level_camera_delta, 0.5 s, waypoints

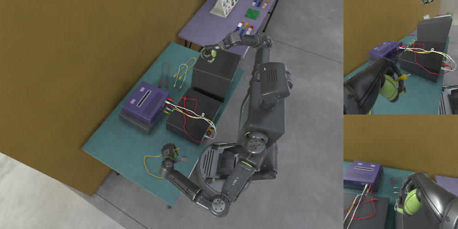R 217 977 987, -30 91 -30, -70 1 71, 11, tips 17 29 106, 17 66 108, 6 44 74, -10 40 66, -21 39 59. L 20 1175 449, 38 87 32, 35 18 -92, 0, tips 18 -35 105, 19 -56 107, 7 -45 63, -10 -43 56, -22 -42 51. Base. Camera 1391, 0 86 51, 100 0 0

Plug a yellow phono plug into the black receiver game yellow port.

R500500500500500500501t500500500i500500500m500500500r500500500l501500500 L483385542514479494499t502484491i503516490m500500500r500500500l501501501 B500500500
